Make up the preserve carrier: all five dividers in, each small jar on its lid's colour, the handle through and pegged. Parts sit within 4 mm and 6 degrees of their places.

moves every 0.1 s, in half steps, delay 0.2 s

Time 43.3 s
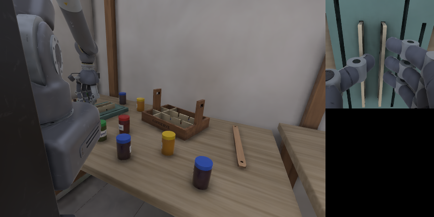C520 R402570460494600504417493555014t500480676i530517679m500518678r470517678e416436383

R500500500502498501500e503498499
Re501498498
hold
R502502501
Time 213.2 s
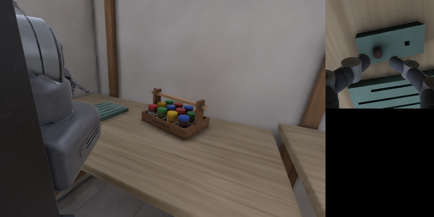C520 R356572482507599507567490574028t500473676i530625657m500524678r470623659e374476385

hold
hold
hold
R502512501
R501524503499500502500
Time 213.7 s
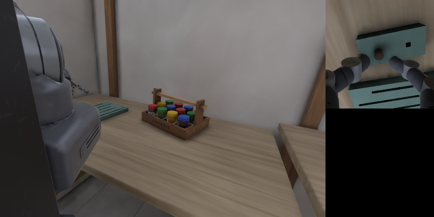C520 R356572482507600507567490574028t500473676i530625657m500524678r470623659e374476385

R501526503
R500516500
R501508498
hold
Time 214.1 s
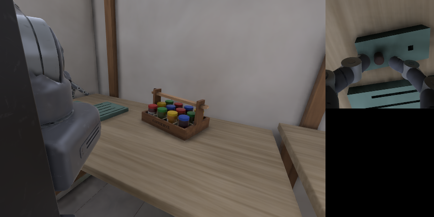C520 R356576483506600506567491574028t500473676i530625657m500524678r470623659e374478386

hold
hold
R500500500t500504500m500496500r500502498
Rt500505500m500495500
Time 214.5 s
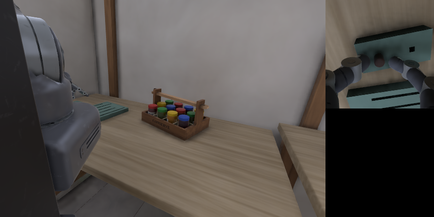C520 R356577483506600507567491574028t500473676i530625657m500524678r470623659e374478386

R500502500t500505500
Rt500505500m500495500
Rt500505500m500495500
Rt500505500m500495500
Rt500505500m500495500
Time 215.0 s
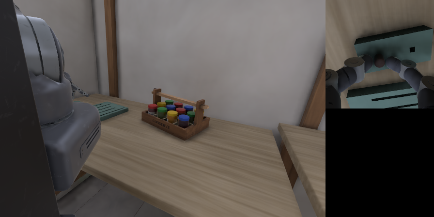C520 R356577483506600507567491574018t500478676i530625657m500520678r470622660e374479386

Rt500508497i500497502m500487495r500501499
Rt500516493i500493506m500474487r500498502
R500496500t500523488i500493506m500464479r500494505
R500482500i500492506m500465481r500492506
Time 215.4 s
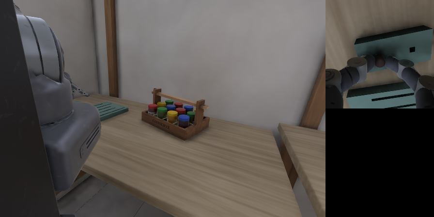C520 R356577483506600507567491574012t500481676i530624657m500517679r470622660e374479386

R503462499t500523489i500492506m500464481r500491507
R509436497i500492506r500493505
R522414493501500498500i500492505r500493505
R543414485i500492505r500496502
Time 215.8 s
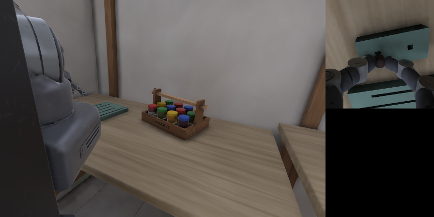C520 R356573483506600507567491574010t500483675i530615665m500516677r470614666e374476386

R565424478500502500500i500492505r500497502
R583440476i500492505r500498501
R593452473i500492504r500495503e522438471
R598464469r500497502
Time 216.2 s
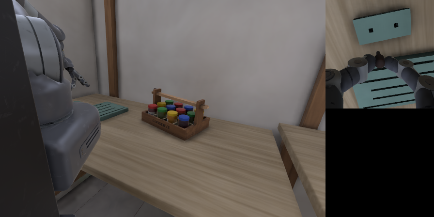C520 R365555480506600508567490573010t500483675i530605671m500516677r470607671e377461380

R599472467r500497502
R600478468i500496501m500464480r500498501
R602482469r500499500
R600486468
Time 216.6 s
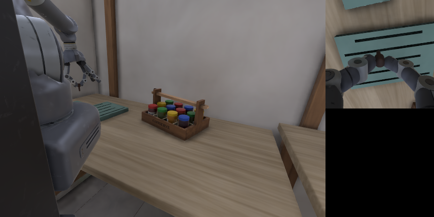C520 R387547473506600508567490573010t500483675i530597675m500516678r470604673e383447374

R600488468r500499500
R603488468r500496502
R603488468e535472490
R602490469r500496502
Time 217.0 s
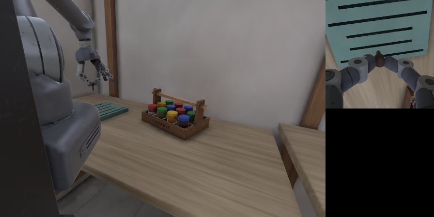C520 R406544467506600508567490573010t500483675i530594676m500516678r470603673e392437370

R600490468
R603488468
R601488466r500498501
R600490468
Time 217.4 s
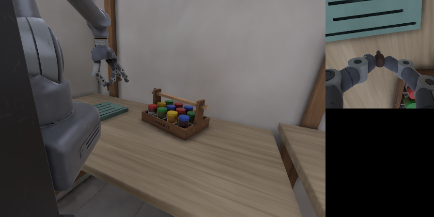C520 R429541460506600508567490573010t500483675i530594676m500516678r470598675e401431368

R602490469
R603490468e537488503
R602490469500502500500
R600490468
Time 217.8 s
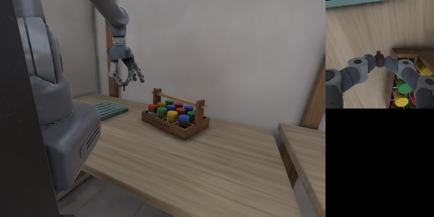C520 R455539451506600507567490573010t500483675i530594676m500516678r470597676e412426367

R602490469
R603488468
R600488468
R600490468
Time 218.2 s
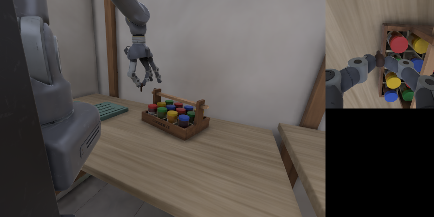C520 R477537444506600507568491573010t500483675i530594676m500516678r470596676e421424368

R602490469
R603490468499502497500e541508518
R603492468e540512519
R600494468e547512519
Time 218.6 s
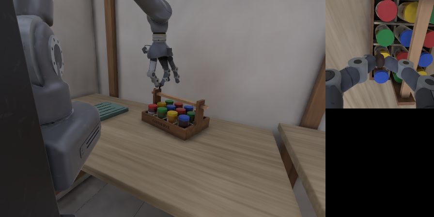C520 R500534437506600507568491573010t500483675i530594676m500516678r470596676e432424370

R602494469e554514519
R603498468e556518520
R600504468
R595514469
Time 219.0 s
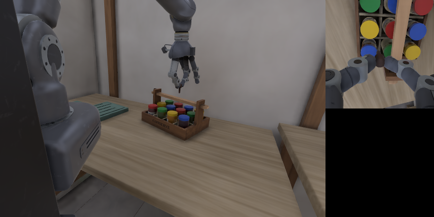C520 R520533431507600507568490572010t500483675i530594676m500516678r470596676e442426374

R588522472
R561528480
R530528491
R509516497
